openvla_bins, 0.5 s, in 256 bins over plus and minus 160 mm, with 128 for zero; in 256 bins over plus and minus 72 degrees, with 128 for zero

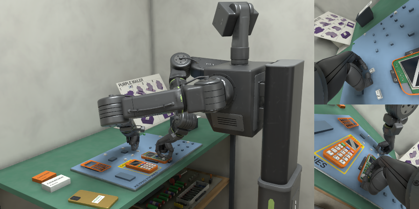R 30 222 1302, 3 97 23, -79 -12 60, 0, tips 15 31 90, 16 48 92, 5 37 58, -8 34 52, -18 34 47. L -98 206 1435, 3 97 23, -22 23 -95, 2, tips 14 -28 90, 15 -50 92, 6 -36 62, -8 -34 55, -18 -33 50. Base. Camera 545, -3 -97 -23

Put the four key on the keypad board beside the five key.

128 129 129 128 128 128 0 128 128 128 128 128 128 128 128 128 128 128 128 128 128 128 129 128 129 128 128 128 8 128 128 128 128 128 128 128 128 128 128 128 128 128 128 128 128 128 128
